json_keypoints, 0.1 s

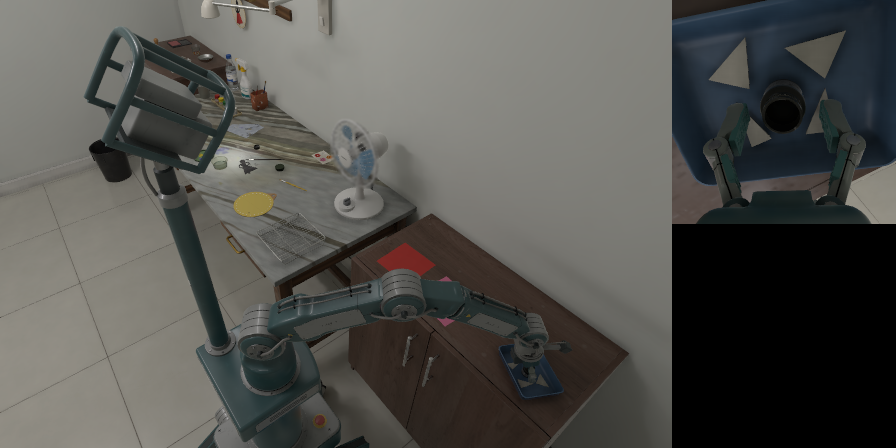R 600 -427 47, 22 -14 -97, -56 -83 0, 50. Base. Camera -190 -602 1138, 44 60 -67, 81 -59 0
{"arm": {"points": [573.2, -410.1, 162.3, 619.2, -398.5, 46.7, 579.9, -456.4, 46.4]}, "base": [0.0, 0.0, 0.000]}

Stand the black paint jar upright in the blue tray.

{"arm": {"points": [568.5, -406.9, 184.2, 614.5, -395.3, 68.6, 575.2, -453.2, 68.3]}, "base": [-0.2, 0.0, 0.000]}
